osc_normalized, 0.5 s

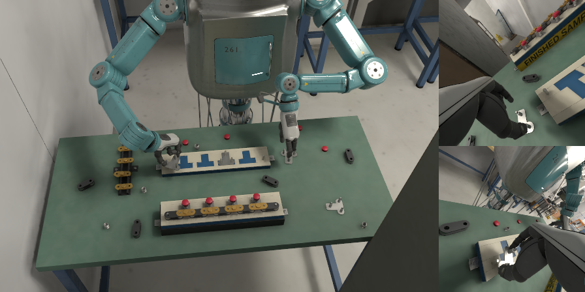R 399 -274 68, 6 4 -100, -56 83 0, 24, tips 15 20 124, 15 74 125, 6 45 63. L 386 116 62, 0 0 -100, -99 -12 0, 34, tips 15 -13 124, 15 -81 125, 6 -44 74. Base. Camera 1254 -188 1170, -63 6 -78, 10 100 -1

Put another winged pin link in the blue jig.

[-0.085, 0.153, -0.058, 0.011, -0.003, 0.536, 0.81, 0.000, 0.000, 0.000, 0.000, 0.000, 0.000, 0.000, 0.000, 0.000, -0.002, 0.061, -0.076, 0.005, -0.002, 0.225, 0.28, 0.000, 0.000, 0.000, 0.000, 0.000, 0.000, 0.000, 0.000, 0.000, 0.000, 0.000, 0.000]
